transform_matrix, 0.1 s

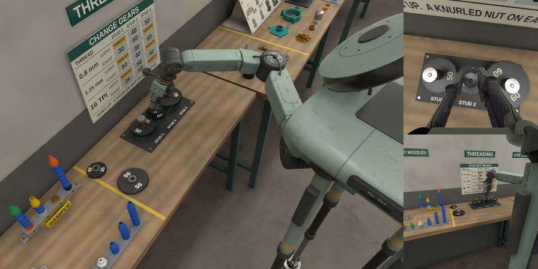R 818 129 99, 37 16 -92, 40 -92 0, 29. Base. Camera -24 648 1015, 48 -44 -76, -68 -73 0
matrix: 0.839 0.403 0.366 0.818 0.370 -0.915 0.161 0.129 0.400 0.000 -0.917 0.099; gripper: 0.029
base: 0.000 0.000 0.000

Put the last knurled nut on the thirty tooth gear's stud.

matrix: 0.841 0.403 0.360 0.818 0.372 -0.915 0.155 0.129 0.393 0.003 -0.920 0.098; gripper: 0.042
